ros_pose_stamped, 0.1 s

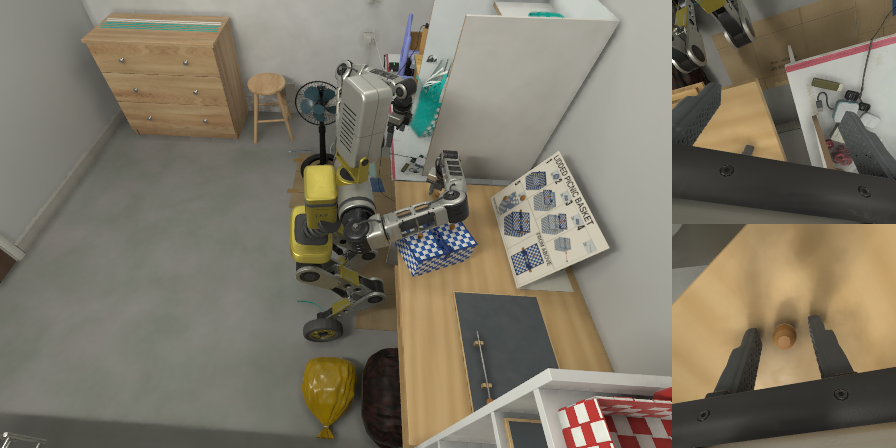R 421 95 14, 5 8 -100, 83 -56 0, 45. L 248 262 192, -3 2 -100, 59 81 0, 110. Base. Camera -78 -862 1068, 5 62 -79, 100 -7 1
right_pose: {position: {x: 0.4207, y: 0.0950, z: 0.0138}, orientation: {x: -0.883, y: -0.467, z: -0.042, w: 0.022}}
right_gripper: {position: 0.0445}
left_pose: {position: {x: 0.2482, y: 0.2620, z: 0.1915}, orientation: {x: -0.311, y: -0.950, z: -0.005, w: 0.015}}
left_gripper: {position: 0.1100}
base: {forward: 0.0000, left: 0.0000, turn_left: 0.000}

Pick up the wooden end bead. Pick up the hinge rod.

right_pose: {position: {x: 0.4206, y: 0.0844, z: 0.0408}, orientation: {x: -0.889, y: -0.455, z: -0.046, w: 0.025}}
left_pose: {position: {x: 0.2489, y: 0.2532, z: 0.1885}, orientation: {x: -0.401, y: -0.916, z: -0.011, w: 0.024}}
